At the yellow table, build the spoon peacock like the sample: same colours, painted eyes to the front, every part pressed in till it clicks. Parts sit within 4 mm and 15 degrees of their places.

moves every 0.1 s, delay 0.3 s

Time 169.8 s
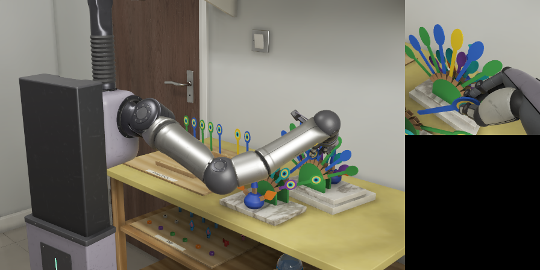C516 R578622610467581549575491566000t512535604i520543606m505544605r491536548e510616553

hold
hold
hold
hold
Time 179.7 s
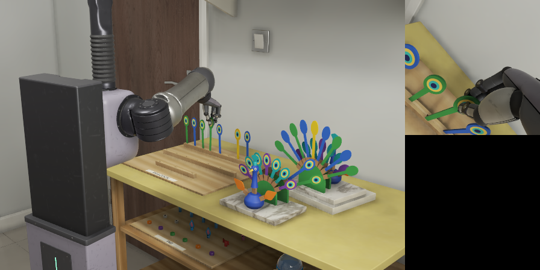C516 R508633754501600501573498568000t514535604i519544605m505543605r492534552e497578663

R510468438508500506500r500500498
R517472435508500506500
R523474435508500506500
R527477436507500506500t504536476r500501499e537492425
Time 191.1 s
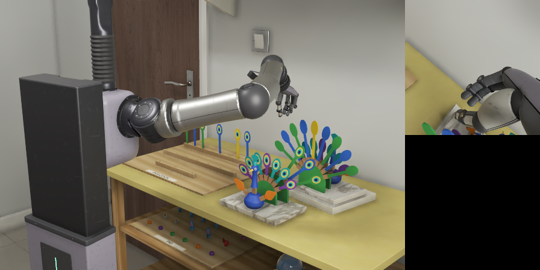C516 R566608679494599513576496565014t512526604i520552606m505552605r492533555e530575586

R502525534496498497500
R501516520498499498500
hold
hold
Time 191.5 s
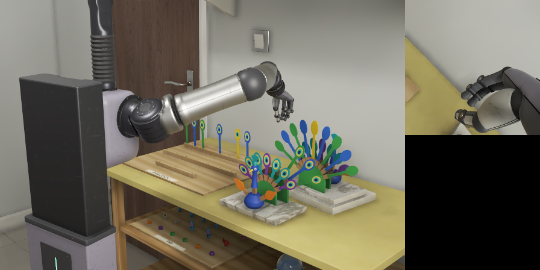C516 R567618698500600503574498567014t512526604i520552606m505552605r492533555e531570608

hold
R499499500
hold
B499504500
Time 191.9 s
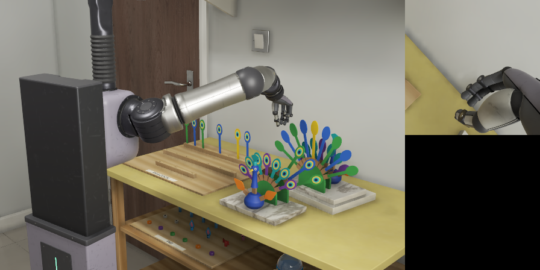C516 R568622703501600501573498568014t512526604i520552606m505552605r492533555e530571614

B498516500
B496532501
B495546501
B494554502
B494555501
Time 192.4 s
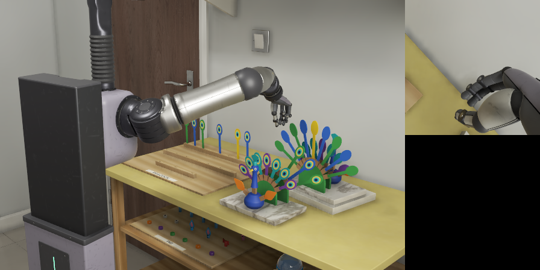C516 R567622704501600502573498568014t512526604i520552606m505552605r492533555e528571615

B494548501
B495535501
B498518501
hold
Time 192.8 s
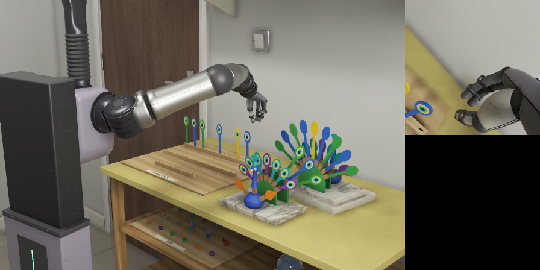C516 R545622717502600501573498569014t512526604i520552606m505552605r492533555e510571626

hold
hold
hold
hold
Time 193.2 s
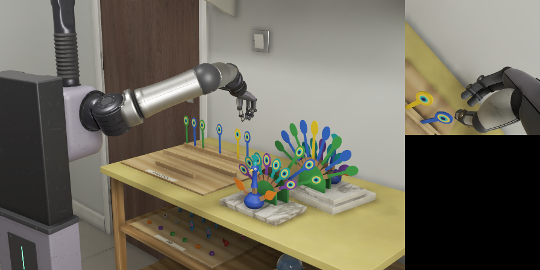C516 R539622721501600501573498569014t512526604i520552606m505552605r492533555e502571631

hold
hold
R501508499
R501516498
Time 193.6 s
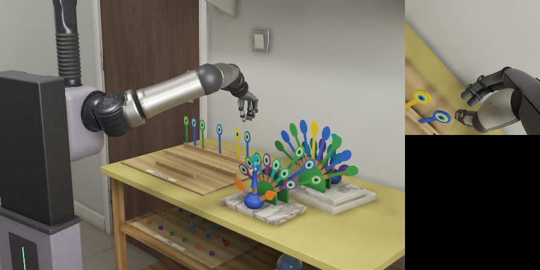C516 R540622720501600502573498569014t512526604i520552606m505552605r492533555e502571631

R502527497
R503533497499501500500
R502533498
R500528499t500504500i500495500m500496500
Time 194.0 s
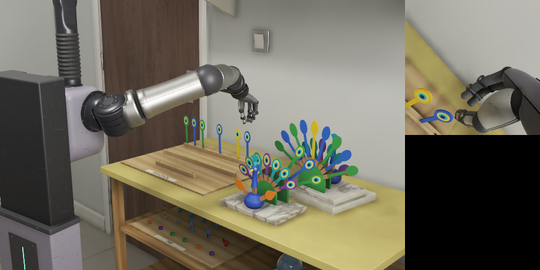C516 R540625720501600502573498569014t512526604i520552606m505552605r492533555e502571631

R499521499t500505500i500494500
R499515500t500505500i500494500m500495500
R499510499t500505500i499493499m500495500
R499507500t500505500m500495500
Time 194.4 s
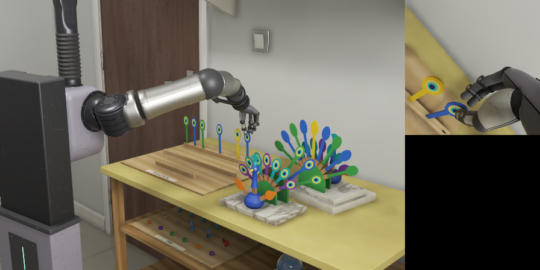C516 R541635719501600501573499568011t512527604i520550606m505551605r492533555e503574632

R499504500t500505500m500495500
Rt501507497i499497498m500497498
R499496500t503523489i497490495m499491494r500501498
R499489499t506535478i496483491m498485489r500500497
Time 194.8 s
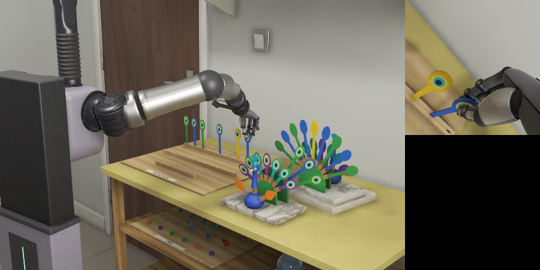C516 R541639719501600501573499568000t512532605i520544605m505545605r492533555e503576633

R499483498t506536476i495481490m498483489e501499494
R500479494501500500500r500500498e501496489
R502478485i495479489r500500498e503498481
R506477473502500501500t505534477i494480489r500500498e503496469
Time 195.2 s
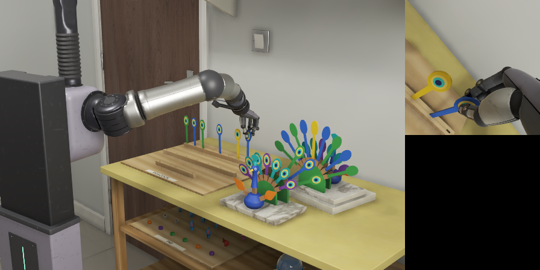C516 R541638719501600501573499568000t513535604i519544605m505544604r492534553e503576633

R510475459503500502500r500500498e504500455
R513472447504500502500
R515470439504500502500r500500498
R516469435505499503500
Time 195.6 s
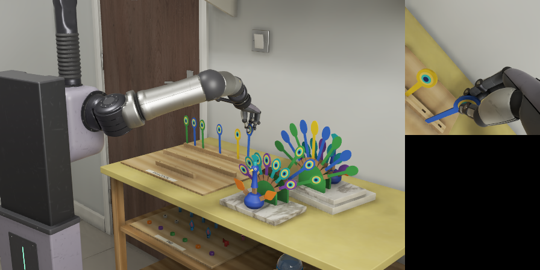C516 R542631714501600502573498568000t513535603i520544605m506544604r492534551e504575627

R516470433505499503500
R517472432505499503500r500501499
R517474431505500503500
R517475431505500503500
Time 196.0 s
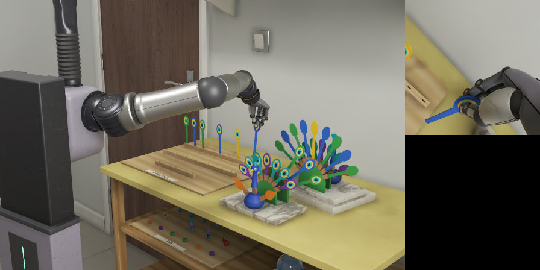C516 R547622696498600507573496568000t513535603i520543605m506544604r492534549e504576609

R517477430506500504500t505534478r499501499
R517480430506499504500
R517484428506499504500
R516487428506499503500
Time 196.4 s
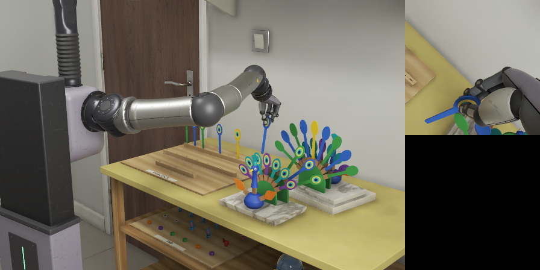C516 R553614674495599513573495568000t513535603i520543605m506544604r492535548e501584591

R516492428506500503500
R515496429506500503500
R513502436505500503500
R511505444504500503500
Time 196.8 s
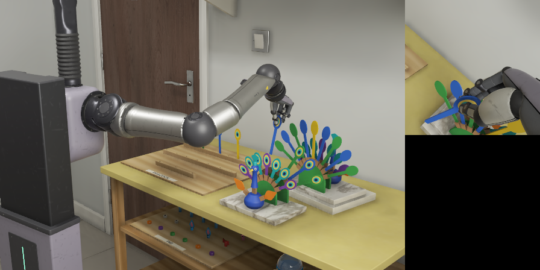C516 R558609655491598519573493568000t513535604i520543605m506544604r491535547e496594580

R507508458503500502500
R505509470502500502500
R502507483
R501504491
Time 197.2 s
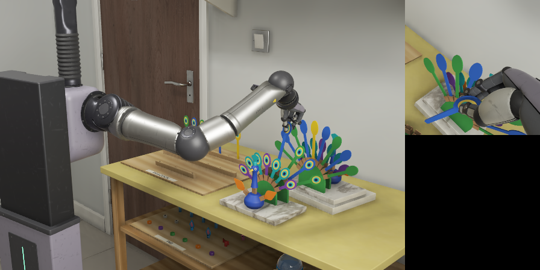C516 R563609632488596526573491568000t513535604i520543605m506544604r491535547e492602576

hold
hold
hold
hold
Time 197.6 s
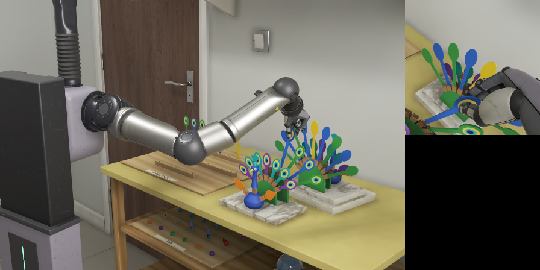C516 R564611626486595528573491568000t513535604i520543605m506544604r491535547e491605575

hold
R498502503499504500500
R497505504499507501500
R497507505
R497507504
R497508503
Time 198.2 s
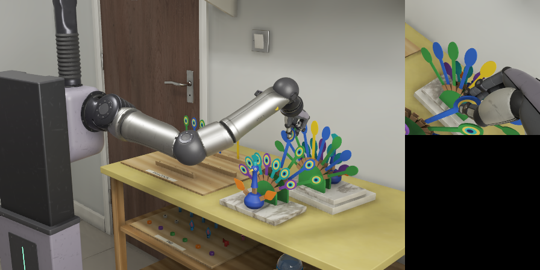C516 R564612626487595527574491566000t513535604i520543605m506544604r491535547e491605575

R497509503
R497511503
R497512503
R497513503
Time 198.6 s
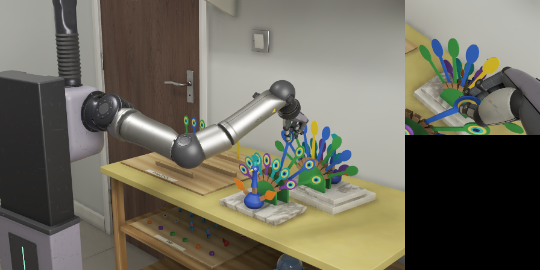C516 R563614627487595527577492563000t513535604i520543605m506544604r491535547e490607574

R497513503
R497509503
hold
R500502501
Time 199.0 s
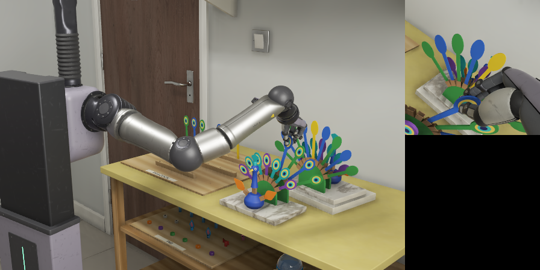C516 R562618627488595528577492563000t513535604i520543605m506544604r491535547e489608573

R501497500
R501496500
R500496501
Ri494480488r500501500
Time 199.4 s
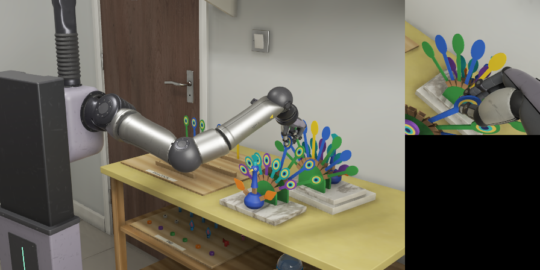C516 R562618627488595528577491563000t513535603i520543605m506544604r491535547e488609573

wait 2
R499498501t502519491i497489495m499491495
R499499501t500501500i501500500m500499500r500499500
R499498501t500499500i501502500m500502500
R499496500t500498500i501503500m500503500
R500490500t500498499i500504499m500504499
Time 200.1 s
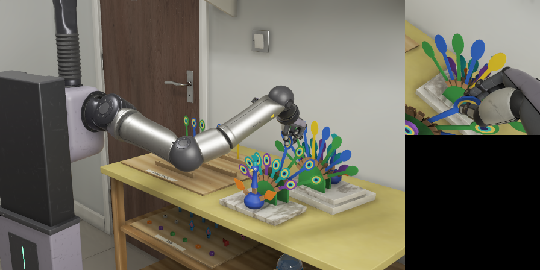C516 R562618627487595527577492563000t513535604i520543605m506544604r491536547e489608573

R501482499t500495499i500507500m500506500r500499502
R501477499t500495500r500499504
R501475501r500499505
R497478511499500499500r500499505
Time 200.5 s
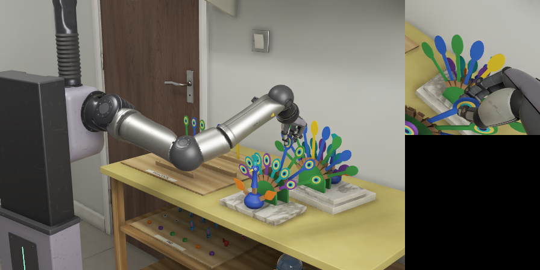C516 R562617627487595527577492563002t512531604i521546605m506547605r491535547e489608573

R494481522498500499500i499501500r500500504
R488483538497500498500
R484485551496499498500r500500502
R481487561495499497500
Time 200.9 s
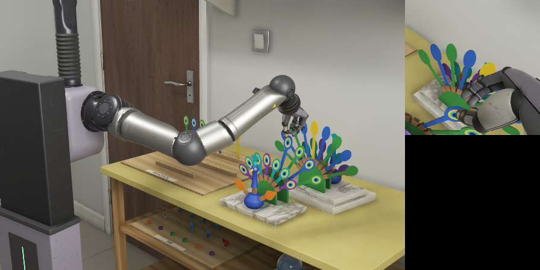C516 R563610627487595527577492563013t512527604i521552605m506552605r491534552e491604575

R479491567495499497500
R478495570495499497500
R477500572495499497500
R476504572495499497500
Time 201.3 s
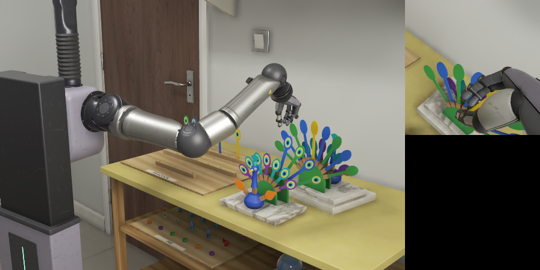C516 R559605641489597523577493564014t512526604i520553605m506552605r491534555e493599577

R476507572495499497500
R476511571495499497500
R477514570495498497500
R477517570495498497500
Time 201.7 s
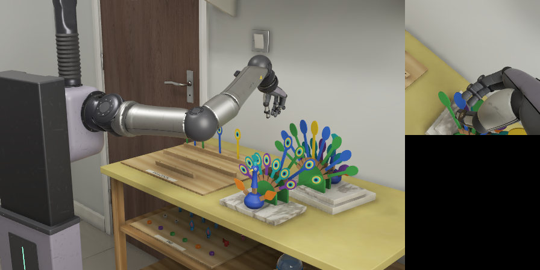C516 R553604663492598517576494565014t512526604i520553605m506552605r491534555e498590583

R478520569496498497500
R477523568496499497500
R477526567496499497500e505483558
R478528566496499497500e502488562
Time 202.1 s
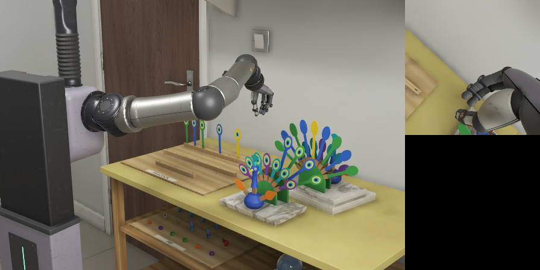C516 R546608685495599511575496566014t512526604i520553605m506552605r491534555e502579596

R478530564496499497500e499493563
R479530560496499497500e496498562
R481530554497499497500
R485527543498499498500
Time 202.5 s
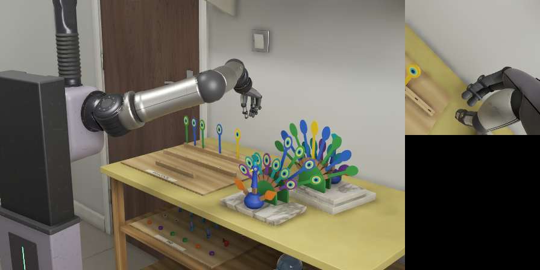C516 R540616706498600506574497567014t512526604i520553605m506552605r491534555e504572614

R489523531
R493515518499500499500
hold
hold
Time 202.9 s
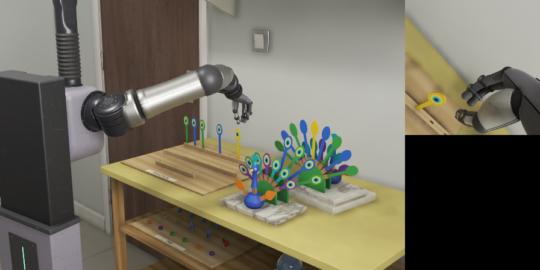C516 R534626723501600502573498568014t512526604i520553605m506552605r491534555e502572633

hold
hold
hold
hold
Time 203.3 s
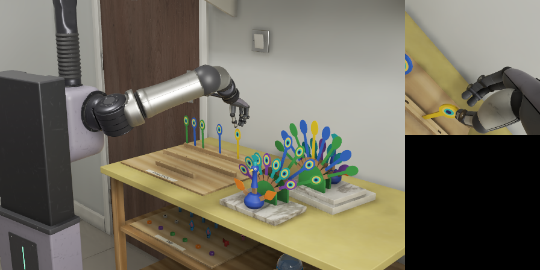C516 R533630728501600501573498568014t512526604i520553605m506552605r491534555e501573638

R499499499
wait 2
R499506500500499500500
R499513500
R499519500500498500500
R499520500t500503500i500497500m499497500
